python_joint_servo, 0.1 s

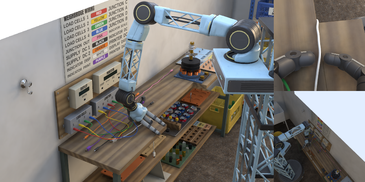R joints 29 81 16 97 107 -50 87, 504 -247 808, -41 -38 -83, -75 66 7, 14, tips 0 -20 158, 30 125 157, 0 18 160, -30 124 158. Torso joints 800. Base. Camera 536 1766 2041, 1 -89 -45, -100 -1 1
arm.servo_j([0.502, 1.411, 0.287, 1.694, 1.875, -0.871, 1.521])
arm.gripper.move(0.014)
arm.move_thumb(0.000, -0.020, 0.158)
arm.move_index(0.030, 0.125, 0.157)
arm.move_middle(0.000, 0.018, 0.160)
arm.move_ring(-0.030, 0.124, 0.158)
torso.move(0.800)
base.move(0.000, 0.000, 0.000)

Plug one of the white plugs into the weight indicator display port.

arm.servo_j([0.502, 1.412, 0.287, 1.693, 1.875, -0.872, 1.519])
arm.gripper.move(0.007)
arm.move_thumb(0.000, -0.016, 0.158)
arm.move_middle(0.000, 0.013, 0.160)
arm.move_ring(-0.030, 0.125, 0.157)
